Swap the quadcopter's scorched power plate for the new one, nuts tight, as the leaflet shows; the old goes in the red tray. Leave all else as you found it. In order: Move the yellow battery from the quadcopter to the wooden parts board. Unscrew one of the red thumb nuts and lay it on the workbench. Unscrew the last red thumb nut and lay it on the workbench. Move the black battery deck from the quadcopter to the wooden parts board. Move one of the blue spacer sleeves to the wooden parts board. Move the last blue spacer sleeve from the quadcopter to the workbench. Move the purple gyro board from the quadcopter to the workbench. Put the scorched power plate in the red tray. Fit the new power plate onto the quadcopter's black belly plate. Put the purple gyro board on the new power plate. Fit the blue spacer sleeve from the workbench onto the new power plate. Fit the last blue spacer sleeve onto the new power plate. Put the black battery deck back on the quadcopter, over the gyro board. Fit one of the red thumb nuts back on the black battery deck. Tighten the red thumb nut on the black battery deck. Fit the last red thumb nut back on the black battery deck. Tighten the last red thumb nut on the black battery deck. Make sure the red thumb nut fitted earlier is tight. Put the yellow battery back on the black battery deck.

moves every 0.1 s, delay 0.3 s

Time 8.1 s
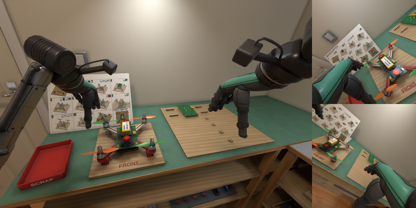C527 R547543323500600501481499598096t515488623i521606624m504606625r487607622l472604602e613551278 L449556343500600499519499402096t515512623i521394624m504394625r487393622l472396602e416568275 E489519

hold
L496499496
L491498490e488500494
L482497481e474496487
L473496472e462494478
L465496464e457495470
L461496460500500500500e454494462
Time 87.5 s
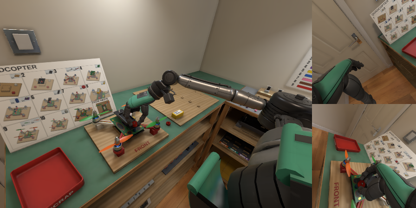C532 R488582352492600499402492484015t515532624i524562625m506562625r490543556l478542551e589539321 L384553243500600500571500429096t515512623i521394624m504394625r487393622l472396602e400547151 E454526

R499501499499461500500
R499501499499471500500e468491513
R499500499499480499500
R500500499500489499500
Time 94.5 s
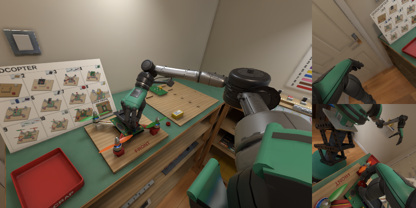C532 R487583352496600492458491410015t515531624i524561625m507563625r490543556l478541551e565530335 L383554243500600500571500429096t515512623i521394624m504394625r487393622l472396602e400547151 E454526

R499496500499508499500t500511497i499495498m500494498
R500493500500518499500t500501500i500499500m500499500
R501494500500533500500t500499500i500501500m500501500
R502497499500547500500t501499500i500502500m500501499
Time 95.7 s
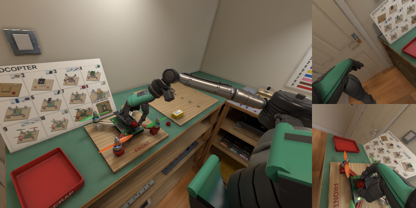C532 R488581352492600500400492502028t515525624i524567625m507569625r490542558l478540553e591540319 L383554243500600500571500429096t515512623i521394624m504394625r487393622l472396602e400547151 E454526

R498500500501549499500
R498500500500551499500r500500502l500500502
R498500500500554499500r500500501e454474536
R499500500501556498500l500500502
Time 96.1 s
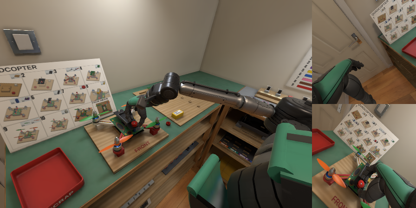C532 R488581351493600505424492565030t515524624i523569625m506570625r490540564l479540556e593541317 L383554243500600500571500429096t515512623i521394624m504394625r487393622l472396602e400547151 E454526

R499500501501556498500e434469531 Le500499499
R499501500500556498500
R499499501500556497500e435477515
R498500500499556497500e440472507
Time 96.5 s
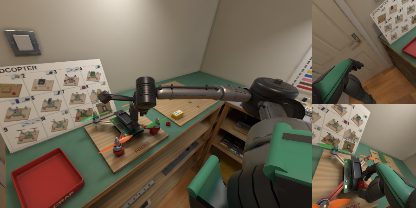C532 R487581352497600507491492599030t515524624i523569625m506570625r490540566l479540558e576532330 L383554243499600500571500429096t515512623i521394624m504394625r487393622l472396602e400547151 E454526

R499499500500554497500e448471500 Le500502501
R500502500500541497500e463481498
R500504500500526498500e476488497
R501504500500513499500
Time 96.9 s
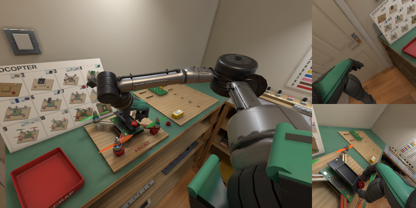C532 R487581352504600506565493575030t515524624i523569625m506570625r490540566l479540559e552521336 L384554243500600500571500429096t515512623i521394624m504394625r487393622l472396602e400546150 E454526

R501501500
hold
hold
Rt500502500i500497500m500497500
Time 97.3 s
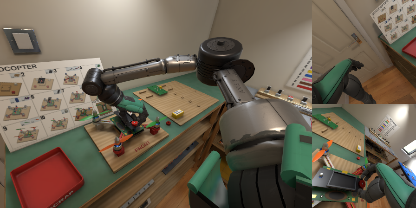C532 R487582352507600504591492541030t515524624i523569625m506570625r490540566l479540559e541515335 L384553243500600500571500429096t515512623i521394624m504394625r487393622l472396602e400547151 E454526

Rt500504500i500495500m500492500
Rt500504500m500495500
Rt500504500i500495500m500495500
Rt500504500i500495500m501500500
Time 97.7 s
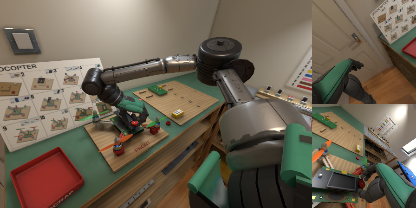C532 R487582352508600504591491540029t515525624i523569625m506569625r490540566l479540559e541515335 L384553243500600500571500429096t515512623i521394624m504394625r487393622l472396602e400547151 E454526

Rt500501500
Rt501507498i500497499m500496498r500500499
Rt501514496i499494498m499492497r500500497l500500498
Rm499492497l501500497
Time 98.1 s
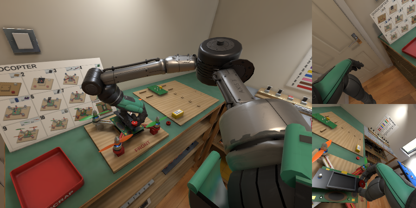C532 R487582352508600504591491540020t515529624i523563626m506564626r490540566l479540559e541515335 L384553243500600500571500429096t515512623i521394624m504394625r487393622l472396602e400547151 E454526

R500500500500494500500t501514496i499493498m500492497r500500497
R500499500500486500500m500492497r500500497l501501498
R501499499500476500500t501514496r500500497l500500498
R501500499500466501500t501515496m499491497r500500497l500500498e524498498
R501500500500457501500t501516495i499493497r500500497l500500498
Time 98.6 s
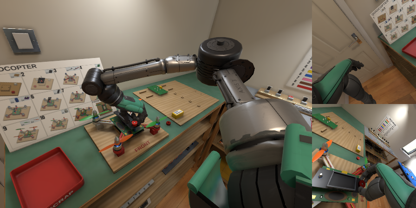C532 R487582352508600504590491543017t515531624i524562625m506563625r490540563l479540556e541515335 L384553243500600500571500429096t515512623i521394624m504394625r487393622l472396602e400547151 E454526

R502500499500450501500t501518494i498492497m500490496l500501498
R501500499500447501500t501520493i498491497m500490496r500501498l500501498
R501500499500446501500l500501498e565541487
R502500500500447501500
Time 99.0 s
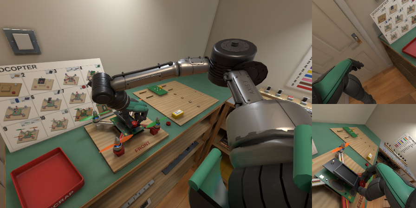C532 R487582352505600507560492579016t516530624i524561625m506562625r490540559l479540554e551515335 L384554243500600500571500429096t515512623i521394624m504394625r487393622l472396602e400547151 E454526

R503500501500447501500r499501499l500501499
R502500500500446501500
R502500500500447501500
R502500501500449501500t499519494r500502499e525518477
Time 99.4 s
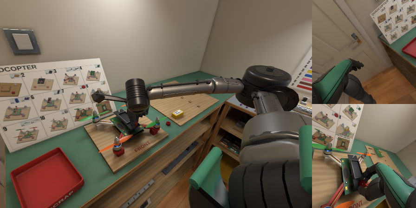C532 R487582351499600508487492599016t516531624i523562625m506562625r490541557l478541552e576529329 L384554243500600500571500429096t515512623i521394624m504394625r487393622l472396602e400547151 E454526

R502500501500452501500
R502500501499454502500
R501500502499454502500
R500500502499452501500
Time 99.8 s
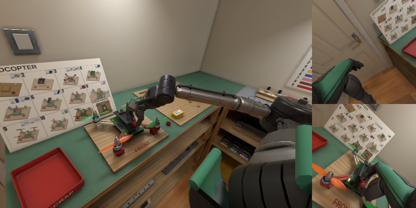C532 R487582351494600505422492562016t516531624i523562625m506562625r490542556l478542551e593542317 L384553243500600500571500429096t515512623i521394624m504394625r487393622l472396602e400547151 E454526

R500500502498449501500
R499500502498447501500
R499500501498446501500e457476530
R498500501499449500500
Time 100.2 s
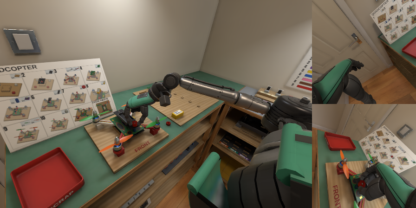C532 R488582352492600501400492498016t516531624i523562625m506562625r490543556l478542551e591540319 L384553243500600500571500429096t515512623i521394624m504394625r487393622l472396602e400547151 E454526

R498500501499455500500e454481523
R498500500498464500500
R498500500498474500500t498519493m500489495
R498500500499484500500
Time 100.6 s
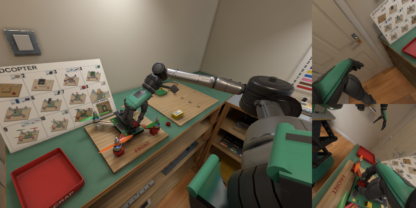C532 R487583352493600495429492430016t516531624i523562625m506562625r490543556l478542551e575532330 L383554243500600500571500429096t515512623i521394624m504394625r487393622l472396602e400547151 E454526

hold
R499500499499498499500
hold
hold
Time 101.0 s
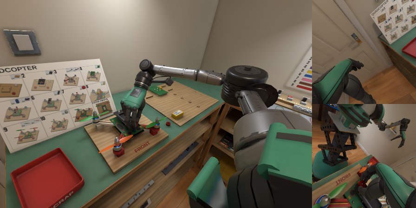C532 R487582352496600492462491408016t516531624i523562625m506562625r490543556l478542551e563529335 L383554243500600500571500429096t515512623i521394624m504394625r487393622l472396602e400547151 E454526

R499496500500508500500t499511497i500495499m500494498
R499494500500518500500t500501500i500499500m500499500
R500494499500534499500t500499500i500501500m500501500
R501496499500547499500t501499500i499502500
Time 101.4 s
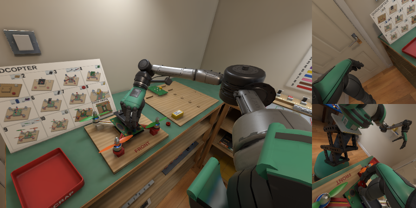C532 R487582352496600492464491407016t515531624i523561625m506562625r490543556l478542551e562529335 L383554243500600500571500429096t515512623i521394624m504394625r487393622l472396602e400547151 E454526

R502498499500554500500t501498500i499503500m500502500
R502499499500555500500t500497500i500503500m500503500
R500499498500553500500t500496500i500505500m500505500r500499502l500499501
R500500498500550500500r500498506l501498505e528521475
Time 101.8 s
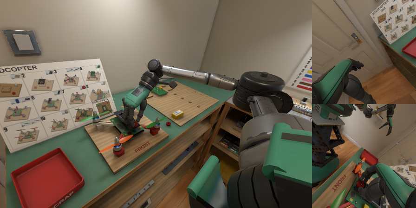C532 R487581352494600494427492432018t515530624i523562625m506563625r490543556l478542551e576532330 L383554243500600500571500429096t515512623i521394624m504394625r487393622l472396602e400547151 E454526

R500500499500548500500t500498500i500503500m500503500r500499505l500499503
R500500499500547500500r500499503l501498505
R499499499501547500500t500499500i501501500r500500502l500499504
R499500499501547499500r500500502
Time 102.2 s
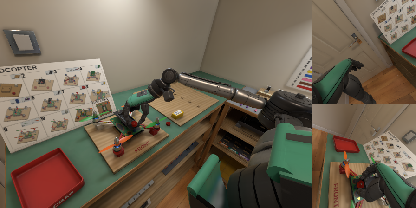C532 R488581352492600500400492502027t515526624i523567625m506568625r490542558l478541553e591540319 L383553243500600500571500429096t515512623i521394624m504394625r487393622l472396602e400547151 E454526

R499500499501548499500r500500502
R499501500500552499500r500500502l501500501e469480528
R498500500500555499500r500500502l501500501e454470535 Le502496496
R498500500500556498500r500500502
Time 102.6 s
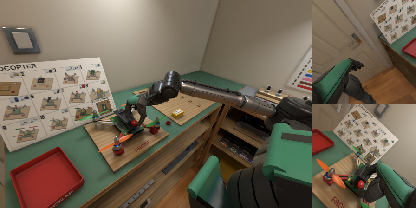C532 R488580351493600505424492565029t515525624i524569625m506569625r490541563l478539558e593540317 L384553243500600500570500429096t515512623i521394624m504394625r487393622l472396602e400547151 E454526

R499500501501556497500e434465530
R499501501500556497500r500499501
R499499501500556497500e437478515
R499500500499555497500e442476507
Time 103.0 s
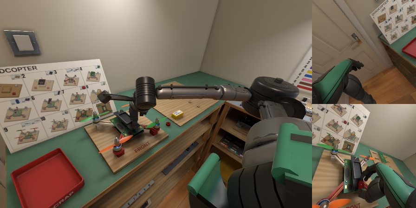C532 R487581352497600507491492599029t515525624i524569625m506569625r490541565l479539559e576531330 L383554243500600500571500429096t515512623i521394624m504394625r487393622l472396602e400547151 E454526

R500500500499553497500e447473500
R500501500500542497500e462482498
R500504500500527498500
R500504500499513499500
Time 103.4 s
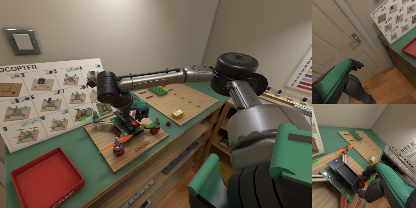C532 R487581352504600506565493575029t515525624i524569625m506569625r490540566l479539559e552521336 L384554243500600500571500429096t515512623i521394624m504394625r487393622l472396602e400547151 E454526

hold
R501500499
R501500499
hold
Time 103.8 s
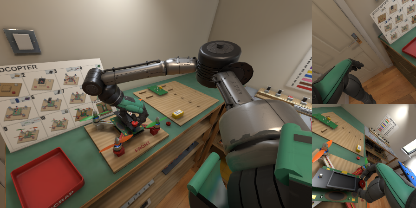C532 R487582352507600503591492540029t515525624i524569625m506569625r490540566l479539559e541517336 L384554243500600500571500429096t515512623i521394624m504394625r487393622l472396602e400547151 E454526

hold
Rt500504500i500495500m500495500
hold
Rt500504500i500495500m500495500
Rt500504500i500494500m500494500
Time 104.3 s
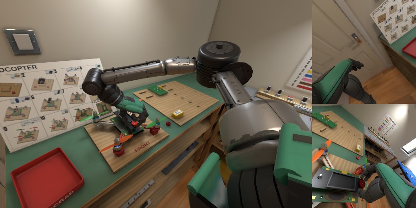C532 R487582352507600503591492540029t515525624i524569625m506569625r490540566l479539559e541517336 L384554243500600500571500429096t515512623i521394624m504394625r487393622l472396602e400547151 E454526

hold
Ri499498499m500498499
Rt501510497i499496498m500495497r500500498l500500499
Rt502518494i498492497m499492496r500500497l500500497
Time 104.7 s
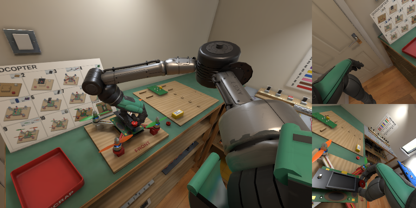C532 R487582352508600503591492540020t515529624i524563626m506564626r490540566l479539559e541517336 L384554243500600500571500429096t515512623i521394624m504394625r487393622l472396602e400547151 E454526

R500500499500496500500t502521493i498491497m499490496r500500497
R500499499501490500500i498489496m499489495r500500497l501501497
R501499499501481500500t501516495i499491497m500490496r500500497
R501499499500471500500t500514496i499492498m500492497r500500497l501501498e518496498
R501499499500462500500t499513496r500500497l500500498
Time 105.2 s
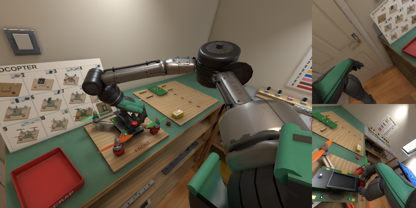C532 R487582352507600503590492542016t516531624i524562625m506563625r490540563l479539557e541517336 L384554243500600500571500429096t515512623i521394624m504394625r487393622l472396602e400547151 E454526

R501499500500453501500t499515496l500500498
R502500500500448501500t500517495i499491497m500491496r500501497l500500498e552511492
R502500499500447501500t501519494i499491497m500490496l500501498e562529489
R502500499500447501500t501521493
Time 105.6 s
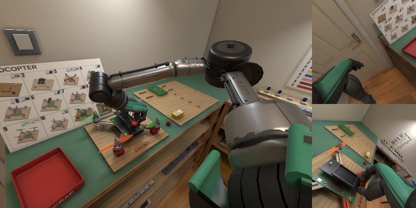C532 R487582352506600506567491574016t516531624i524562625m506562625r490540560l479540554e549516335 L384554243500600500571500429096t515512623i521394624m504394625r487393622l472396602e400547151 E454526

R502500500500447501500i498491497m499489496r499501499l500501499
R502500500500446501500l500501499
R502500500500446501500
R502500501500448502500r500502499
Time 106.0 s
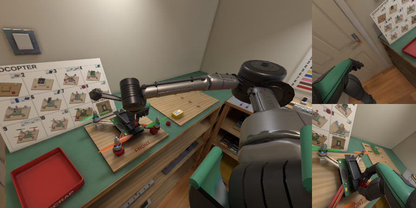C532 R487582351500600508497492600016t516531624i524561625m506562625r490541557l479541552e573526331 L384553243500600500570500429096t515512623i521394624m504394625r487393622l472396602e400547151 E454526

R502500501500451502500
R502500502499453502500
R501500502499453501500
R501500502499453501500
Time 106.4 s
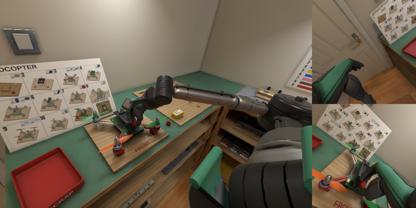C532 R487582351495600505428493569015t516531624i524561625m505562626r490542556l478542551e592542318 L384553243500600500570500429096t515512623i521394624m504394625r487393622l472396602e400547151 E454526

R501500502499451501500
R500500502498448501500t499519493
R499500502498447501500
R499500502499447501500
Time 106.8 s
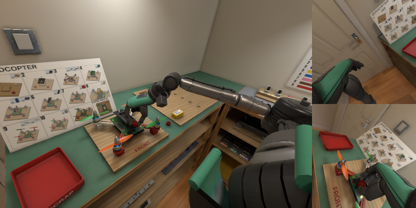C532 R488582351492600501401492507015t516531624i524561625m505562626r490543556l478542551e592542318 L384553243500600500571500429096t515512623i521394624m504394625r487393622l472396602e400547151 E454526

R498500501499452501500
R498500501498459500500
R498500500498469500500
R498500500499479500500
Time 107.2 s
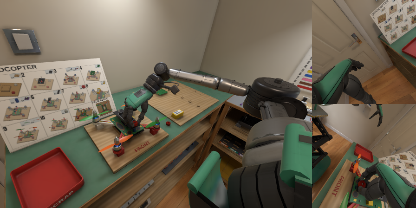C532 R488582352493600495423492436015t516531624i524561625m505562626r490543556l478542551e578532329 L384553243500600500571500429096t515512623i521394624m504394625r487393622l472396602e400547151 E454526

R498500500500489500500
hold
hold
hold
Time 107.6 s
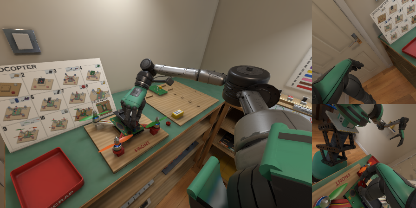C532 R488582352496600492461491409015t516531624i524561625m505562626r490543556l478542551e564529335 L384553243500600500571500429096t515512623i521394624m504394625r487393622l472396602e400547151 E454526

R499496500499508499500t499511497i499495498m500494497
R499493500499518499500t500501500i500499500m500499500
R500493500500534500500t500499500i500501500m500501500
R501496499500548500500t501499500i500502500m500501500
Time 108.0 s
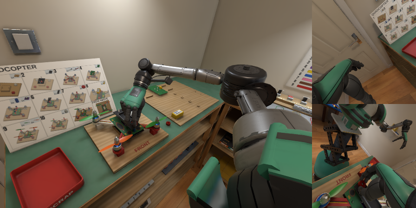C532 R487582352496600492464491407015t516531624i524561625m505562626r490543556l478542551e563528335 L384553243500600500571500429096t515512623i521394624m504394625r487393622l472396602e400547151 E454526

R502499498500555500500t500498500i500503500m500503500
R501499498500555500500t500497500i500504500m500503500
R500499499499553500500t500495500i500506500m500506500r500499502l500499501
R500500499499550500500r500498506l501498505
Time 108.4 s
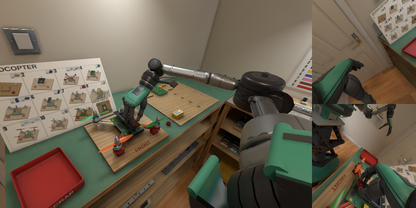C532 R488580352494600495427492432017t515530624i524562625m505563626r490543556l478542551e576532330 L384553243500600500571500429096t515512623i521394624m504394625r487393622l472396602e400547151 E454526

R500500499500548500500m501503499r500499504l500498504e519513480
R500500498501547500500r500497504l501498504
R500499499501547500500m501500500r500498504l501498503
R500501499500548499500l501499503
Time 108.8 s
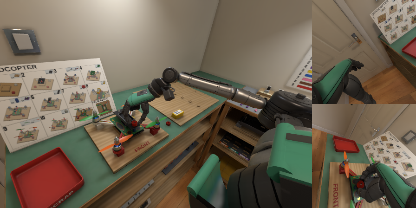C532 R488580352492600499400492502028t515525624i524568625m505569626r490542558l478541552e591540319 L384553243500600500571500429096t515512623i521394624m504394625r487393622l472396602e400547151 E454526

R498500500500549499500
R498500500500552499500r500500502
R498500500500554499500r500501501l500500501e454474535
R499500501501556498500r500501501e442468535 Le500498499
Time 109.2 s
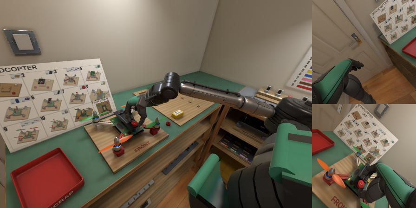C532 R487580351493600505424492565030t515524624i524569625m506570625r490539564l479538557e593541317 L383554243500600500571500429096t515512623i521394624m504394625r487393622l472396602e400547151 E454526

R499500501501557498500r500501501l500501501
R499500501500557498500
R498500500499556497500e436476515
R499501500499556497500e440470506 Le500502501
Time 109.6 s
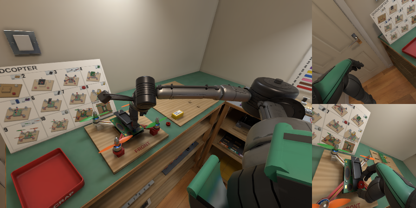C532 R487580351497600507490493599030t515524624i524569625m507570626r490540565l479538559e576531330 L383554243499600500571500429096t515512623i521394624m504394625r487393622l472396602e400546151 E454526

R500499500500554497500e449471500
R500502500500541497500e464482498
R499504500500526498500e475488497
R500505500500513499500
